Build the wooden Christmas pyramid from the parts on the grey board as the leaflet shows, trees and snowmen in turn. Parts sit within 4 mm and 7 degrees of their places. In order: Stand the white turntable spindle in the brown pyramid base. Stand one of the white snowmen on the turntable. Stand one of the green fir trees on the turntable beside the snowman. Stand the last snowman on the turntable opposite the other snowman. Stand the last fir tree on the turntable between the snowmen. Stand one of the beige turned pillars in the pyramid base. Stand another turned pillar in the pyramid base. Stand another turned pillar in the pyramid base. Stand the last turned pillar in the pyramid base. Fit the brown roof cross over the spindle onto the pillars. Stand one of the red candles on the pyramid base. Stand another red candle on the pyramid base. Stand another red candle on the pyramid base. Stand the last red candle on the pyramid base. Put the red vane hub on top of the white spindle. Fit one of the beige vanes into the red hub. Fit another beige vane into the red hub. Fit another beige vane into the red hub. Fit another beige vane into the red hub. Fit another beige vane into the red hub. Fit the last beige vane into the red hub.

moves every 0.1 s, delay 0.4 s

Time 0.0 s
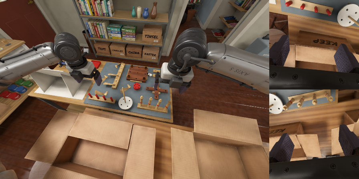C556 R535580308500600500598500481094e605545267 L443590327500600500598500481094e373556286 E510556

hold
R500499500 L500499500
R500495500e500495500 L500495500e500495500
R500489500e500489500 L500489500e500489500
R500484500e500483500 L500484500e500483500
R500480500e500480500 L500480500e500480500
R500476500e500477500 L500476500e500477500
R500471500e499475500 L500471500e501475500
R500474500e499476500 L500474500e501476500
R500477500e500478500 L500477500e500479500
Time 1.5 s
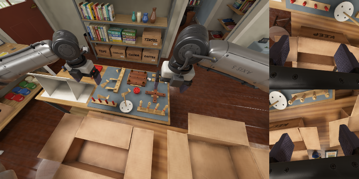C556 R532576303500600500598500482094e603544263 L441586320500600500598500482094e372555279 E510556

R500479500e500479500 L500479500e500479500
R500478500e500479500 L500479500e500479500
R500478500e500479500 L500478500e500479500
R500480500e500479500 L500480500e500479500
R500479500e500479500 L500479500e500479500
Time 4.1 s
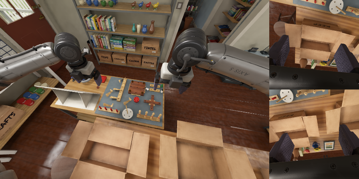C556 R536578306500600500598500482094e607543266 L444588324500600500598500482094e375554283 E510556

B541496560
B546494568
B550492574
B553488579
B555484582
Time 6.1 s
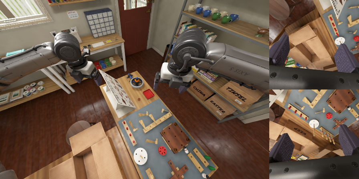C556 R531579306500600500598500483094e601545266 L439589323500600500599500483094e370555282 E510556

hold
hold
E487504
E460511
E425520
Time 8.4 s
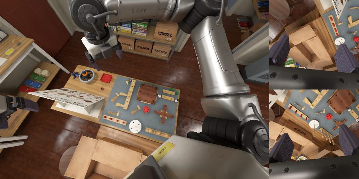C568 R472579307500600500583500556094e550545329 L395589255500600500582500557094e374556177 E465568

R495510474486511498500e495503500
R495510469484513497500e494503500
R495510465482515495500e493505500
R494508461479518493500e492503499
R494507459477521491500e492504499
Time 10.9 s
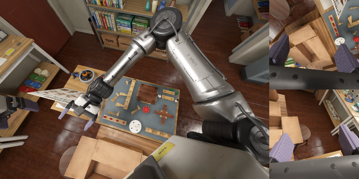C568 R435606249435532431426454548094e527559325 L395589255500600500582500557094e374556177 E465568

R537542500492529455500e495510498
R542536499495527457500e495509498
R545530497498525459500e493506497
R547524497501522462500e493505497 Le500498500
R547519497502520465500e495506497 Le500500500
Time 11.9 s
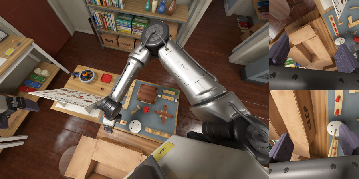C568 R469644249489594467527535590094e521567323 L395589255500600500582500557094e374556177 E465568

R525498499505506484500e497504498
R520497500505505487500e497502498
R515498500503504490500e498501499
R509499500502502494500e499502499
hold
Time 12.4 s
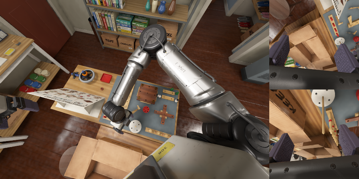C568 R487645248524593474554509584094e519570322 L395589255500600500582500557094e374555177 E465568

hold
hold
hold
R500500500500500500460
R502505498500500500460
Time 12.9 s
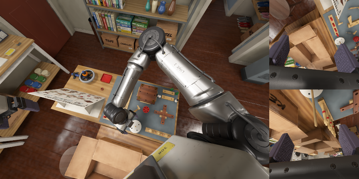C568 R493640255534591477558499581094e518566329 L395584262500600500582500557094e374550184 E465568

R505512497500500500460
R507519495500500500460
R509522494500500500460
R508519494500500500460
R506515496500500500468
R502508498
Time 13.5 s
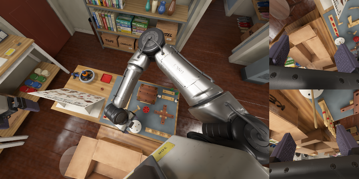C568 R493642254534591477558499581080e518568328 L395584262500600500582500557094e374550184 E465568

R501503499
hold
hold
hold
hold
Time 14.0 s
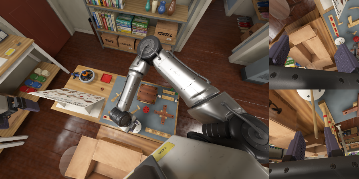C568 R497651252534591477558499581036e517574328 L395584262500600500582500557094e374550184 E465568

R502506500
R505512499
R507516498
R506516497
R506515497
R505512497e497507497
R503507498
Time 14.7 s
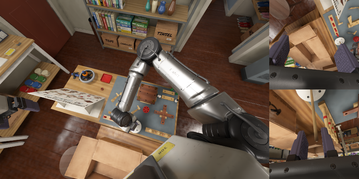C568 R498653252534591477558499581030e517576327 L395584262500600500582500557094e374550184 E465568

hold
hold
hold
R500500500500500500470
hold
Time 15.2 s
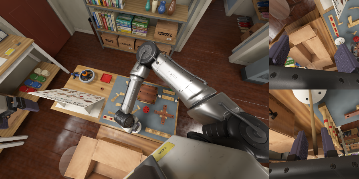C568 R500665243534591477558499581030e517585319 L395589255500600500582500557094e374556177 E465568

hold
hold
hold
hold
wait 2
R500499500
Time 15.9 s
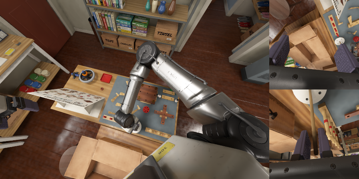C568 R500665243534591477558499581020e517585319 L395589255500600500582500557094e374555177 E465568

R500491500
R500482501
R501477504500502500500
R503477509500504500500
R507481520500507500500
R511488533500510501500
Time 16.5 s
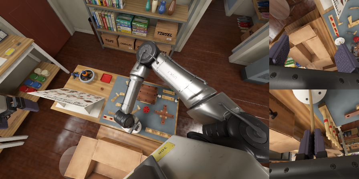C568 R500663243534591477558499581007e517584319 L395589255500600500582500557094e374555177 E465568

R515494543500512501500
R517498548500512501500e557485519
R518500550500512500500
R518501550500512500500
R519502549501512500500
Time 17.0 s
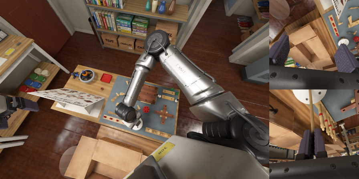C568 R503653251531591474566499576007e528576326 L395589255500600500582500557094e374555177 E465568

R519501549501512501500e563502503
R520501549500513500500e563506499
R522502549500513500500e556504495
R521502549500513500500e546496494
R521504548500514499500
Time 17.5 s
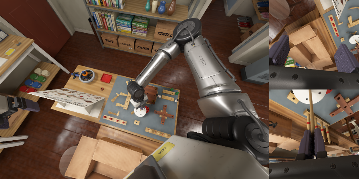C568 R512649283524592467580500560007e558565340 L395584262500600500582500557094e374550184 E465568

R520504543500513499500
R517503538500511499500e530509491
R514505531500509499500
R511506522500506499500
R505504512500503500500
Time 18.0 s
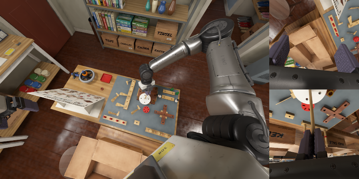C568 R523654301515591462592501539007e586570331 L395589255500600500582500557094e374556177 E465568

hold
R500500500
hold
R500500500
R500503501
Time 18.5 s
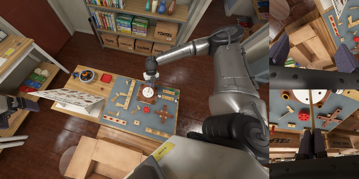C568 R530657315511591460597500526007e595574328 L395589255500600500582500557094e374556177 E465568

R500505502
R500506501
R500506501
R500506500
R500507500
R500509500
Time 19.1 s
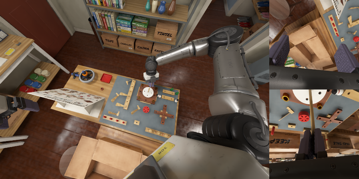C568 R530658316511591460597500525007e595574328 L395589255500600500582500557094e374555177 E465568

R500510500
R500507500501500500500
hold
hold
hold
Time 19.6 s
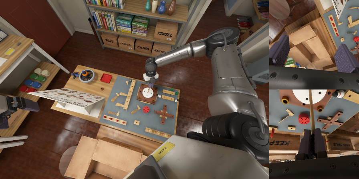C568 R530662316511591460597500526007e594576328 L395589255500600500582500557094e374555177 E465568

R500500500500500500533
hold
hold
hold
hold
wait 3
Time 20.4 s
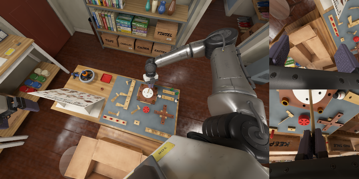C568 R530663316511591460597500526013e594577328 L395589255500600500582500557094e374555177 E465568

R499495503
R498486507
R498474512500499500500
R499466516500496501500
R504466518501492503500e509482498
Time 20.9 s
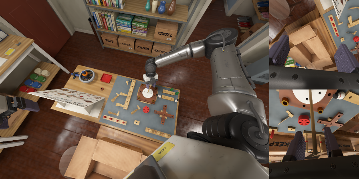C568 R530663316511591460597500526040e594577328 L395589255500600500582500557094e374555177 E465568

R512473518501489504500e515485495
R522488514502485504500
R530506507502482505500
R534522500503480505500
R536534494503479505500
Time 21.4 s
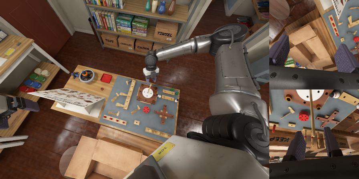C568 R530651322511592462595501531040e597571327 L395589255500600500582500557094e374556177 E465568

R534541489504479505500
R530545485504479504500
R525547483504479503500e510519493
R520548482505479502500
R515548480505479502500e497525498
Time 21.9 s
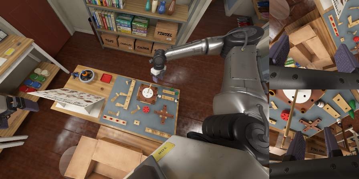C568 R545655325514594470580507559040e608572322 L395589255500600500582500557094e374555177 E465568

R509547480505479501500e491526501
R502541482505480501500
R497531486505484500500
R495519492503489500500
R497508497
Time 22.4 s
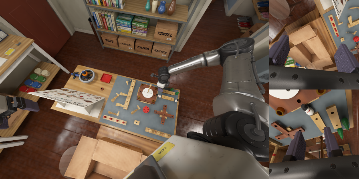C568 R557679316518597483552505585040e611582319 L395589255500600500582500557094e374556177 E465568

hold
hold
R500506500
R500513500
R500518499
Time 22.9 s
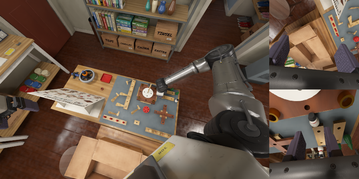C568 R556693310521598494530500595040e605591321 L395589255500600500582500557094e374555177 E465568

R500518500
R500517500
R500514500
R500508500
hold
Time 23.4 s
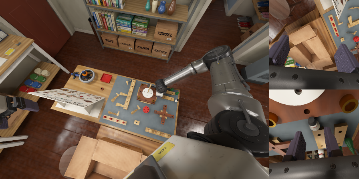C568 R557697310521598493530500595040e603593321 L395589255500600500582500557094e374555177 E465568

hold
hold
R500500500500500500460
hold
hold
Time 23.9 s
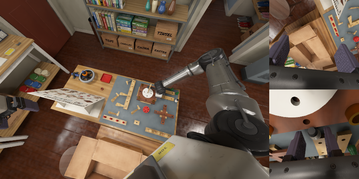C568 R556703310521598493530500595040e601597321 L395589255500600500582500557094e374555177 E465568

hold
hold
hold
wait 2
R500495500
R500486500
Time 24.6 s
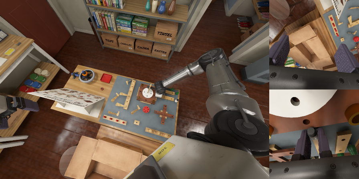C568 R556703310521598493530500595018e601597321 L395589255500600500582500557094e374555177 E465568

R500477500
R500473500
R499475500502502502500
R498481501504504505500
R496488500506506508500
R493494500507507509500
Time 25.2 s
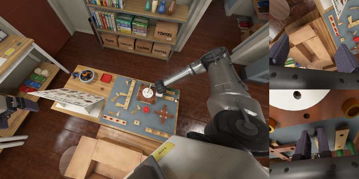C568 R556698310521598494530500595017e603594321 L395589255500600500582500557094e374555177 E465568

R490497499509508510500
R486499499510510512500
R480500497512512515500
R474502496514514518500
R470503496516515520500
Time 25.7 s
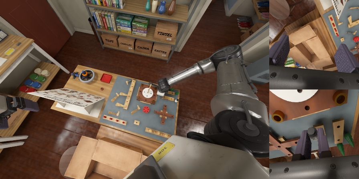C568 R555689310513599499536497593017e611590318 L395589255500600500582500557094e374555177 E465568

R470502496516515520500
R473501497516515519500
R476501497514514518500
R481501498513512517500e492523494
R484501500512511515500
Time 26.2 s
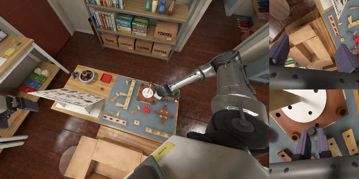C568 R544690309487596523559489580017e613596315 L395589255500600500582500557094e374555177 E465568

R487501500511510513500
R490501500510510512500
R492501501509509511500
R493501501508507510500
R495501501506505507500
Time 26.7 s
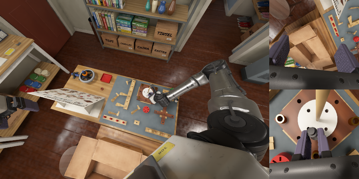C568 R532690308468580551579493561017e609608312 L395589255500600500582500557094e374555177 E465568

hold
hold
hold
R500501500500500501500
R501503499500500502500
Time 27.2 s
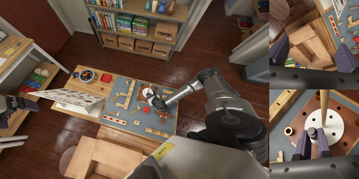C568 R528691308463565566587499549017e607617308 L395589255500600500582500557094e374555177 E465568

R501505499500500502500
R501505500499500502500
R500505500
R500505500
R499505500
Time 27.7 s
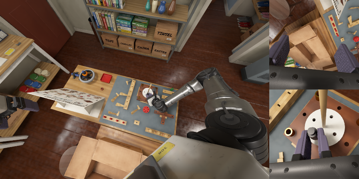C568 R528692308462564567588501548017e607617308 L395589255500600500582500557094e374555177 E465568

R499505500500501500500
R500505500
hold
hold
R500502499500500499500
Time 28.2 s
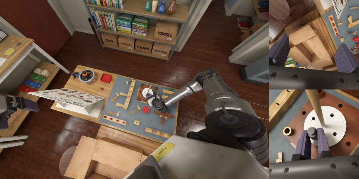C568 R528694308461563567588503548017e607618307 L395589255500600500582500557094e374555177 E465568

R500499498
R500496498500499500500e499497503
R499494499501499500500
hold
hold
hold
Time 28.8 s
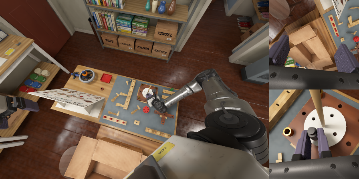C568 R528693307462563568588502548017e607619307 L395589255500600500582500557094e374555177 E465568

hold
R501501500500500501500
R501503501499500501500
R501504501
R500504501
R500504500
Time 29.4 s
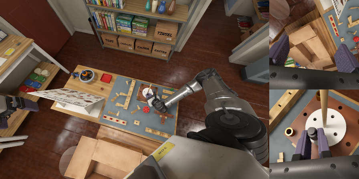C568 R528692308461562568588502548017e606618307 L395589255500600500582500557094e374555177 E465568

R500504500500499500500
R500503500
R501503500500498500500
hold
hold
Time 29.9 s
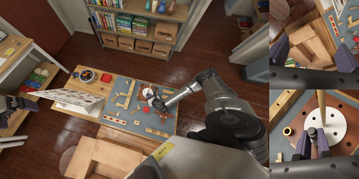C568 R528694308461562568587503548017e606619307 L395589255500600500582500557094e374555177 E465568

hold
R500500500500500500526
hold
hold
hold
hold
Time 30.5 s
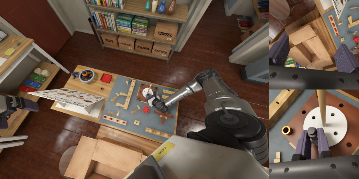C568 R528695308459562567586503550017e607618307 L395589255500600500582500557094e374555177 E465568

hold
hold
hold
R500499499
R503494493
R508488487
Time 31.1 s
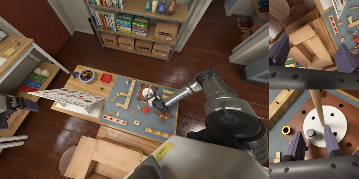C568 R528695308459562567586503550043e607618307 L395589255500600500582500557094e374555177 E465568

R512485485497501498500
R515486488493502496500
R520491497488503495500
R527497507484503493500e519469505
R536501518481504491500e522460506
R541503525479504490500
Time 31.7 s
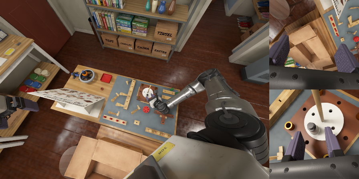C568 R531691304460563566587503550043e610617306 L395589255500600500582500557094e374555177 E465568

R545504528479505490500
R545504529479505490500
R545504528479505490500
R545504527479505490500
R545503525479505490500
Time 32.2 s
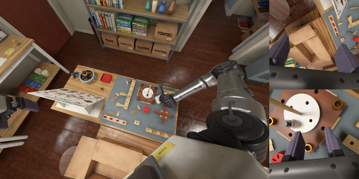C568 R546689308473584547590504543043e620601308 L395589255500600500582500557094e374555177 E465568

R542503524478505491500
R540504521477505491500
R538505519477505490500
R530505513480504492500e489501510
R520504508484503494500e489503509
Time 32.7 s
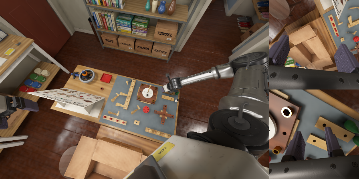C568 R570691322492599514594503534043e628586305 L395589255500600500582500557094e374555177 E465568

R510502503491502496500
R504501500496501498500
hold
hold
R500507499
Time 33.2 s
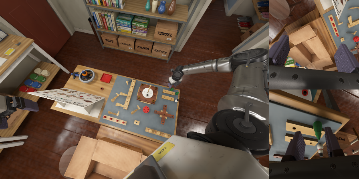C568 R587693331505598479597500526043e625585308 L395589255500600500582500557094e374555177 E465568

R501514497
R501518495
R502518495
R501517496
R501514496
